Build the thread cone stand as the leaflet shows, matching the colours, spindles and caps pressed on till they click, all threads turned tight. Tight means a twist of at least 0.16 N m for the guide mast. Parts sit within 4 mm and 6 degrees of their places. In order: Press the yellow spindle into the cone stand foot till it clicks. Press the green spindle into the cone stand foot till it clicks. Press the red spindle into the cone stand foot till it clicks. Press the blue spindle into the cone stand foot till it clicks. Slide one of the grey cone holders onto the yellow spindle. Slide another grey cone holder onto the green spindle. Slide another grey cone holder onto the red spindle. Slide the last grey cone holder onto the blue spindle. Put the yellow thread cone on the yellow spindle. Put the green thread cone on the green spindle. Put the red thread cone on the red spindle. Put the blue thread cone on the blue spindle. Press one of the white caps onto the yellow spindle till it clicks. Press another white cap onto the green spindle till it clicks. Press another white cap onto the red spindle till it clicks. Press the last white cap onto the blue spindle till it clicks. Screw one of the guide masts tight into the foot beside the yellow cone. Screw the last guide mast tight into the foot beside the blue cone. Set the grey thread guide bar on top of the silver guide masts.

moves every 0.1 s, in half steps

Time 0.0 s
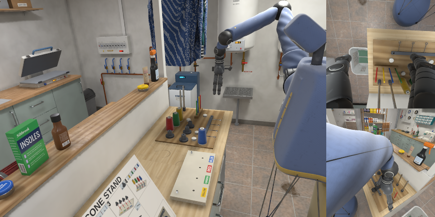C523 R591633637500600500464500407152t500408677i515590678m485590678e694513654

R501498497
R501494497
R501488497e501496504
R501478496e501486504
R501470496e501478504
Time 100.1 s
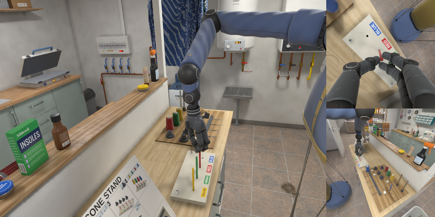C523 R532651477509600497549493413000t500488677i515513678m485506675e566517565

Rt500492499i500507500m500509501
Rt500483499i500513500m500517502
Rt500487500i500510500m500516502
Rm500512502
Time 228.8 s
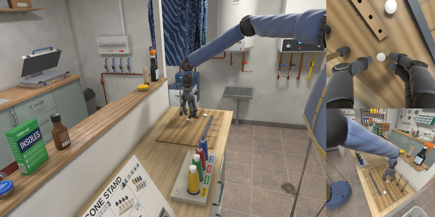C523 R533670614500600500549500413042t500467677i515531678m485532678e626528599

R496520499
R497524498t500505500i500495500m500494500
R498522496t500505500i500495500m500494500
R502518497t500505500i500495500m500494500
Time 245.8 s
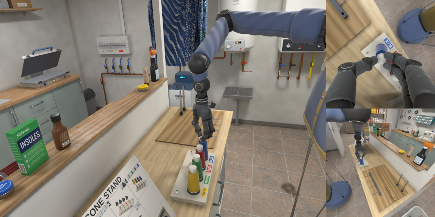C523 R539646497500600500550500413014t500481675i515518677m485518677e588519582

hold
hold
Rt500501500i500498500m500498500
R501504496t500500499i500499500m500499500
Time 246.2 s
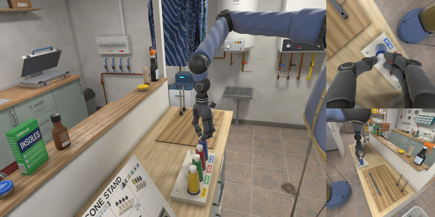C523 R540646497500600500550500413014t500481675i515518678m485518677e588519582

Rt500498500i500501500m500501500
Rt500497500i500503500m500503500
Rt500496501i500505500m500505500
R501502498t500495501i500505500m500505500
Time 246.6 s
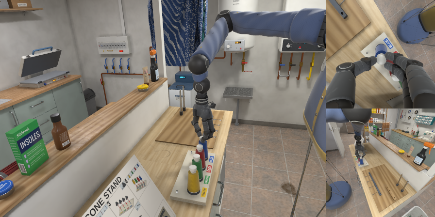C523 R539646497500600500550500413021t500478675i515522678m485522677e587519582

R500504500t500496501i500504500
R502504501t500497500
Rt500499500i500501500
R501498498i500501500m500501500
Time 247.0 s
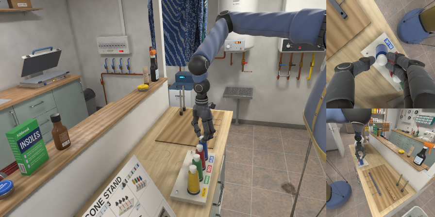C523 R539647497500600500550500413027t500474675i515524678m485524677e588520582

hold
hold
Rt500502501i500497500m500497500
Ri500496500
Rt500503501m500497501
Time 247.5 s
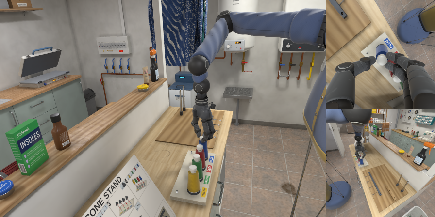C523 R539647497500600500550500413025t500476676i515523678m485523678e588520582

Rt500504500i500501500m500501500
Rt500505500i500501500m500502500
Rt500501500i500499500m500499500
Rt500506498i500492498m500492498
Rt500512495i500486496m500486496
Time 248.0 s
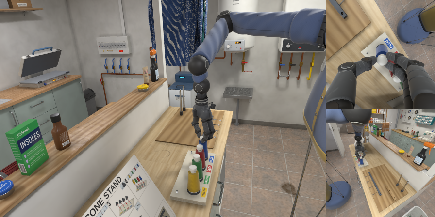C523 R539647497500600500550500413021t500479677i515523678m485523678e588520582

Rt500518492i500484495m500484495
R502502497i500486495
R501506498t500518492i500486495m500485495
R501510498
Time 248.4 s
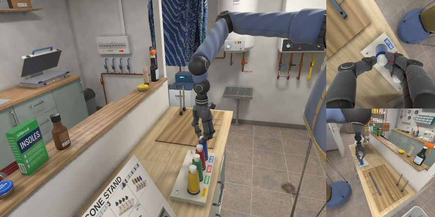C523 R539648497500600500550500413018t500480676i515521677m485521677e588520582

R502514497t500517493
hold
R501510498
R501504498
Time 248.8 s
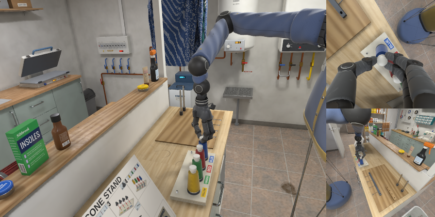C523 R539648497500600500550500413018t500481676i515520677m485521677e588521582

R501498498e503494502
R501494498
R501490498
R502490497
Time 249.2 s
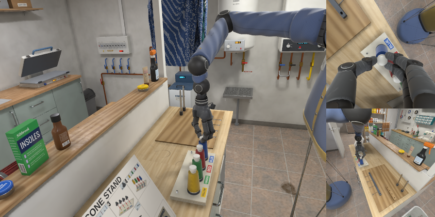C523 R539647497500600500550500413018t500480676i515521678m485521678e588519582

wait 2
Rt500513495i500489496m500489496
Rt500505499i500496499m500496499
Rt500499500i500501500m500501500
Rt500498500i500502500m500502500
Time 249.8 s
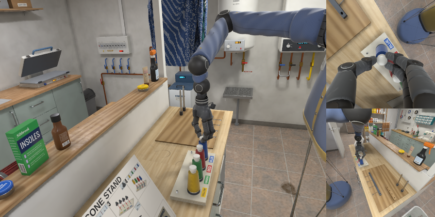C523 R539647497500600500550500413022t500478677i515522678m485523678e588519582

Rt500497499i500503499m500503499
Rt500496499i500504499m500504499
Rt500493500i500507500m500507500
Rt500493501i500505501m500505501
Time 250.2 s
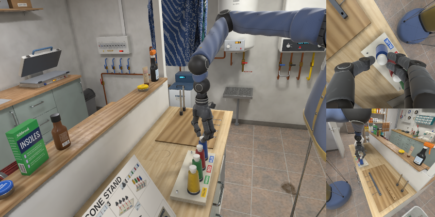C523 R539647497500600500550500413033t500473676i515528678m485528678e588519582

hold
hold
R500496497
R501486498
R500474503
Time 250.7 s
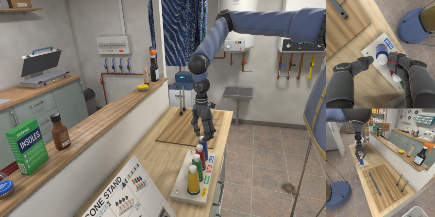C523 R539646497500600500550500413038t500469677i515529678m485530678e588518582

R498462519500494500500
R496456542498486499500
R493456575500478497500
R490462603500472497500e579474538
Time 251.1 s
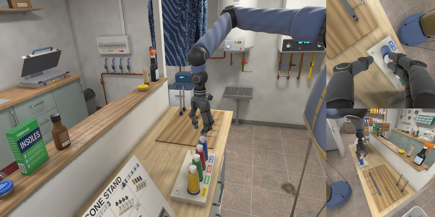C523 R538638507500600500558499418038t500469677i515529678m485530678e597513587

R486470620500466497500e582478535
R484476626500462497500e577486531
R483482628500462497500e565494524
R483484628501462496500e553492520
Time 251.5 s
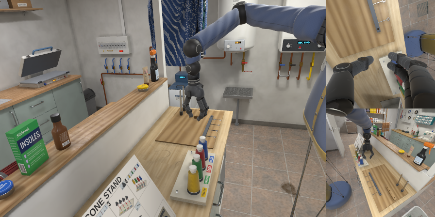C523 R535633533503600498577497436038t500469677i515529678m485530678e613509594

R486484628501462496500e546490515
R485484629502462497500
R485484629502462497500
R485484629502462497500
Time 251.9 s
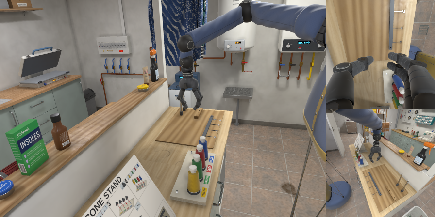C523 R532630561506600499592494460038t500469677i515529678m485530678e621508596

R485484629504462498500e509492502
R485484629504462498500e501486498
R483482628504462498500e491488496
R484484626504462498500e486492495
